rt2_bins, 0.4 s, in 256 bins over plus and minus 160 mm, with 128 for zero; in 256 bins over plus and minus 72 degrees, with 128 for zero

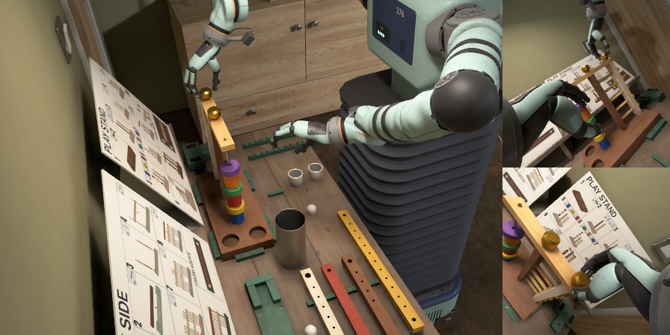R 547 -51 307, -1 -1 -100, 98 20 -1, 31, tips 13 17 104, 18 62 106, 3 61 105. L 410 130 220, 43 -44 -79, -80 22 -55, 46, tips 13 -10 104, 18 -69 105, 3 -69 105. Base. Camera 691 941 882, -18 -75 -64, -95 30 -9

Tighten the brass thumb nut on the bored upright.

0 129 127 128 128 127 212 153 128 129 128 128 127 128 129 128 128 128 128 128 128 128 128 108 128 128 128 128 128 128 128 128 128 128 128 128
